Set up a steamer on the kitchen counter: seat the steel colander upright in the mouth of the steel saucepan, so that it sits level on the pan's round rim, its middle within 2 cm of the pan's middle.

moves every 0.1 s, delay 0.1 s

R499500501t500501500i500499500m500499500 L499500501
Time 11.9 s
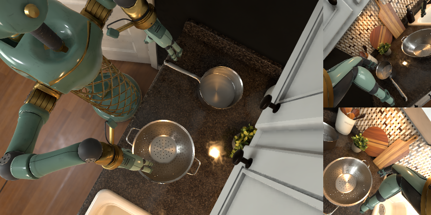C583 R480680232500600500587500451081t513490603i518589604m503590605e405647232 L499660312500600500413500549080t513510603i518411604m503411605e478639376

R498502501500499498500t500509501i500491501m500491500
R496506500499497496500t500511501i500487501m500488500
R493511499498494494500t500515501i500486501m500488500
R491515498497492491500t500512500i500488500m500488500
R490518498497491489500t500508500i500496500m500492500
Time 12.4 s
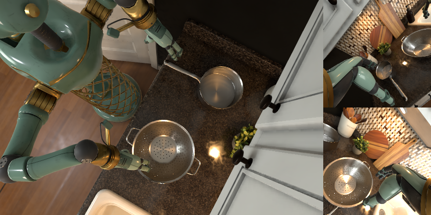C583 R478684232507600498590492457061t513502605i518575606m503578605e401650229 L499660313500600500413499549080t513510603i518411604m503411605e478639376

R490520498498490489500t500511500i500493500
R490521498497489488500t500504500i500497500m500497500
R491521499497488488500t500509499i500494499m500497499
R492522500497489488500t502523495i500485497m500490498
R492522499497489488500t500505500i500496500m500498500
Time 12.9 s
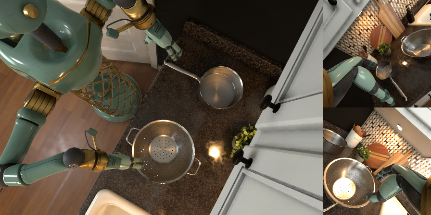C583 R474695230531595497592469477041t513514604i518566605m503569605e387666223 L499660312500600500413499549080t513510603i518411604m503411605e478639375

R492521499497489488500t500493501i500504501m500500501
R493520500497490489500
R495518501498491490500
R496516501498492492500
R497512501498494494500
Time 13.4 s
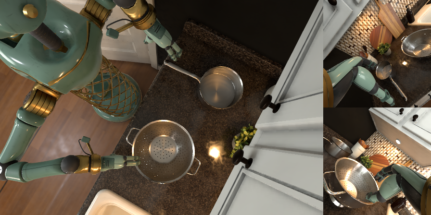C583 R472706229551586500586449497043t513512605i518567606m503568605e376683225 L499660312500600500413499549080t513510603i518411604m503411605e478639375

R499508501499496496500
R499505501499498497500
R499502501
R499500501500500500500
hold
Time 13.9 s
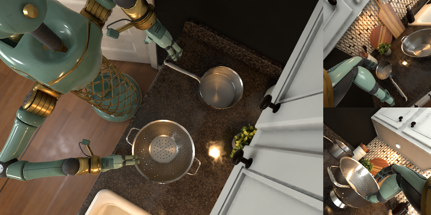C583 R471709229556583501583444502044t513511605i518568606m503568605e373687226 L499660312500600500413499549080t513510603i518411604m503411605e478639375

Rt500502500i500499500m500499500
R500504502t500506500i500495500m500495500
R500512502
R501517502t500505500i500495500m500495500
R502519502t500505500i500494500m500495500
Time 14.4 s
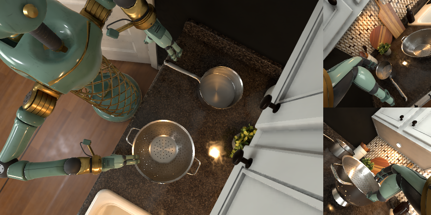C583 R472712229556583501583444502037t513515605i518564606m503564605e373687226 L499660312500600500413500549080t513510603i518411604m503411605e478639375

R502519502t500505500i500494500m500495500
R501518502i500494500m500495500
R501515501t500505500i500493500m500495500
R501512502t500505500i500493500m500495500e510493495 Le501500499
R502511503t500505500i500493500m500495500
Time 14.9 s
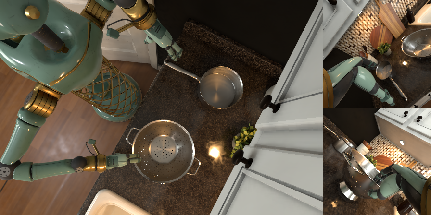C583 R473723229556583501583444502021t513522605i518555606m504556605e376686224 L499660312500600500413500549080t513510603i518411604m503411605e478640375

R501515504t500505500i500493500m500494500
R503515504t500505500i500493500m500494500
R504514503t500506500i500493500m500494500
R505516503t499506499i500494499m500494499
R505515503t499506500i500497499m500494500
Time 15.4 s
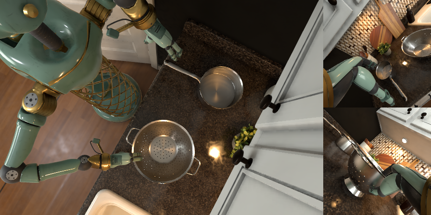C583 R475730230556583501583444502006t513529605i518546606m504548606e382684222 L499660312500600501413500549080t513510603i518411604m503411605e478639375

R504511502t500501499m500495500
R502505502t501506498i500496499m500500499
Rt502512495i499492497m500498497
Rt502517494i499489496m500497497
R500500502500500500500m500496498
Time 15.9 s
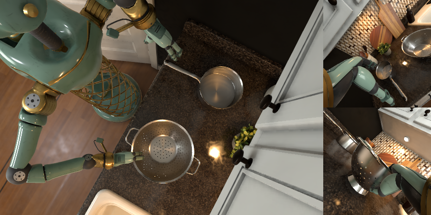C583 R477734230556583501583444502000t512531604i518542605m503545605e386685221 L499660312500600500413500549080t513510603i518411604m503411605e478639375

hold
hold
R500499502t503515494
hold
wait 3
R500492503500500497500
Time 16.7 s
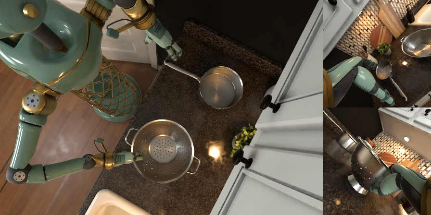C583 R477734230555583502583445502000t512531604i519541605m503545605e386685221 L499660312500600500413499549080t513510603i518411604m503411605e478639375

R501484504501500496500
R504474507500500496500
R508468513500500496500t504516494i498494497
R515463520t506517494i499496498m501494496
R520461526
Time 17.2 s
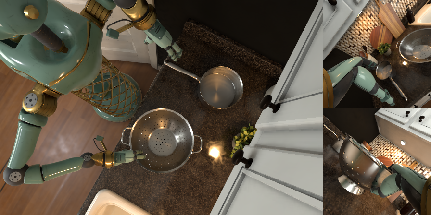C583 R480723233559581502581441502000t509530604i517538604m503547605e385682221 L499660312500600501413500549080t513510603i518411604m503411605e478639376

R524464530
R528469532t507517494m500495498
R530474535
R531477537
R531481538e547483515
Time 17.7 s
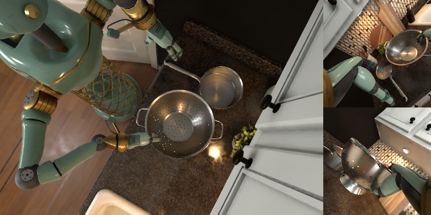C583 R496707250558581501581442502000t510530604i518539604m504546605e404666222 L499660312500600501413499549080t513510603i518411604m503411605e478639376

R532484538e547487520
R532488537t508517494i499496498e545491523
R531491535e541496525
R527493531e534500523
R521495525
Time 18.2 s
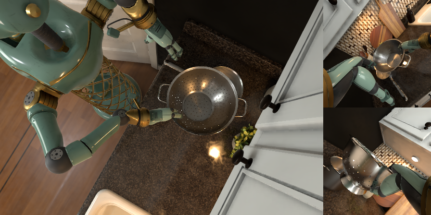C583 R514702270558581501581442502000t511530604i518539604m504546605e429657234 L499660313500600500413500549080t513510603i518411604m503411605e478639376

R515496518
R510497511
R504498505
hold
hold
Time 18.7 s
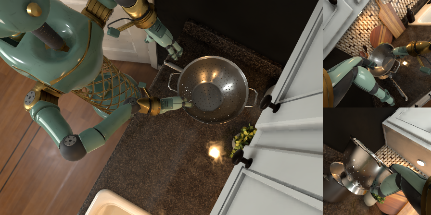C583 R521701278559581502581441502000t511530604i518540604m504546605e438657242 L499660313500600500413500549080t513510603i518411604m503411605e478638376

Rt509517494i499496499m500494497
R498498500501500498500
hold
R501498501
R506498504502500499500
